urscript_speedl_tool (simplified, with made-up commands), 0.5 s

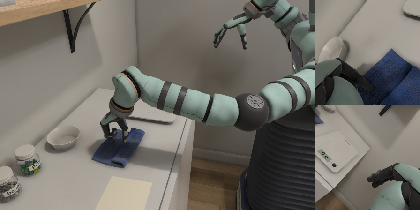R 259 244 838, 0 100 0, -96 0 26, 81, tips 13 -10 103, 18 89 104, 3 90 105. L -117 442 556, 20 98 -7, 93 -22 -30, 16, tips 13 -20 104, 13 -59 105, 5 -37 59. Camera 1270, 0 50 86, 100 0 0

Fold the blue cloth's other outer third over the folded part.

right: speedl(in_tool([0.000, 0.001, 0.000, 0.00, 0.00, 0.00]), a=5)
right: rq_move(0)
right: set_thumb([0.000, 0.000, 0.000])
right: set_index([0.000, 0.000, 0.000])
right: set_middle([0.000, 0.000, 0.000])
left: speedl(in_tool([-0.009, -0.094, -0.013, 0.21, 0.00, 0.00]), a=5)
left: rq_move(205)
left: set_thumb([0.000, -0.002, 0.000])
left: set_index([0.000, 0.000, 0.000])
left: set_middle([0.000, 0.000, 0.003])
